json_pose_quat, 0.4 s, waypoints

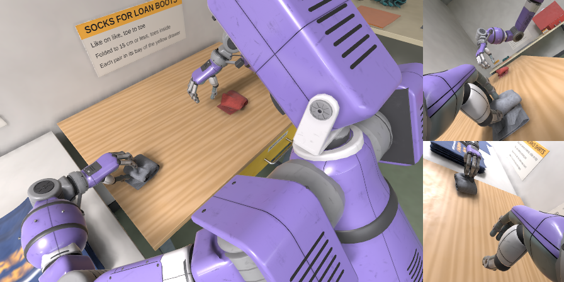R 556 -143 947, 0 0 -100, 51 86 0, 42, tips 15 18 124, 21 75 125, 4 75 125, -12 76 122. L 529 213 875, 4 -57 -82, -6 82 -58, 24, tips 15 -27 124, 21 -66 126, 4 -66 125, -12 -63 122. Base. Camera 45 300 1477, 49 -44 -75, -70 -71 -3
{"right": {"position": [0.556, -0.143, 0.947], "rotation": [0.001, 0.267, 0.964, 0.002], "gripper": 0.042, "thumb": [0.015, 0.018, 0.124], "index": [0.021, 0.075, 0.125], "middle": [0.004, 0.075, 0.125], "ring": [-0.012, 0.076, 0.122]}, "left": {"position": [0.529, 0.213, 0.875], "rotation": [0.012, -0.033, 0.953, -0.302], "gripper": 0.024, "thumb": [0.015, -0.027, 0.124], "index": [0.021, -0.066, 0.126], "middle": [0.004, -0.066, 0.125], "ring": [-0.012, -0.063, 0.122]}, "base": [0.000, 0.000, 0.000]}

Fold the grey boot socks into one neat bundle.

{"left": {"position": [0.528, 0.216, 0.879], "rotation": [0.011, -0.033, 0.953, -0.301], "gripper": 0.032, "thumb": [0.015, -0.022, 0.124], "index": [0.021, -0.072, 0.125], "middle": [0.004, -0.072, 0.125], "ring": [-0.012, -0.072, 0.121]}}
